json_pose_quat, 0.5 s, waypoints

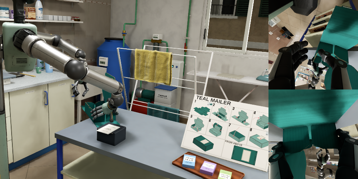R 516 -235 49, -5 77 -64, -100 -2 6, 126, tips 0 -89 137, 23 70 147, 0 75 145, -23 77 144. L 439 66 111, -20 -55 -81, 97 1 -25, 29, tips 0 24 145, 23 -23 147, 0 -23 147, -23 -23 146. Base. Camera -34 -1772 639, 43 87 -25, 90 -43 5
{"right": {"position": [0.516, -0.235, 0.049], "rotation": [0.277, -0.638, 0.642, 0.321], "gripper": 0.126, "thumb": [0.000, -0.089, 0.137], "index": [0.023, 0.070, 0.147], "middle": [0.000, 0.075, 0.145], "ring": [-0.023, 0.077, 0.144]}, "left": {"position": [0.439, 0.066, 0.111], "rotation": [0.115, 0.641, 0.703, -0.285], "gripper": 0.029, "thumb": [0.000, 0.024, 0.145], "index": [0.023, -0.023, 0.147], "middle": [0.000, -0.023, 0.147], "ring": [-0.023, -0.023, 0.146]}, "base": [0.000, 0.000, 0.000]}

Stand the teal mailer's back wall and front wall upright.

{"right": {"position": [0.516, -0.234, 0.048], "rotation": [0.280, -0.638, 0.642, 0.319], "thumb": [0.000, -0.072, 0.146], "index": [0.023, 0.050, 0.151], "middle": [0.000, 0.064, 0.149], "ring": [-0.023, 0.075, 0.145]}, "left": {"position": [0.435, 0.176, 0.048], "rotation": [0.111, 0.629, 0.703, -0.313], "gripper": 0.030, "thumb": [0.000, 0.025, 0.145]}}
